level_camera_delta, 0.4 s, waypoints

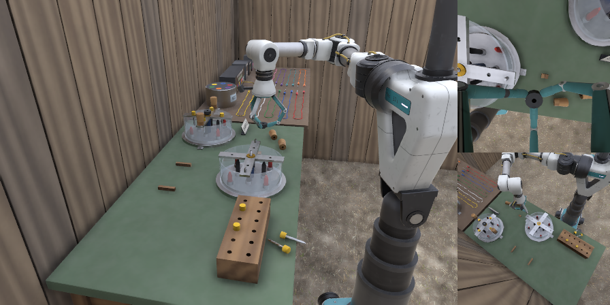R 117 510 1170, 0 100 0, 54 0 84, 26, tips 0 -18 166, 17 10 167, -17 10 167. Base. Camera 625, -1 45 89, 100 2 0

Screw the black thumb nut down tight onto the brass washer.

R486497456500461501485t500505497i492497496m508494495 B500499501
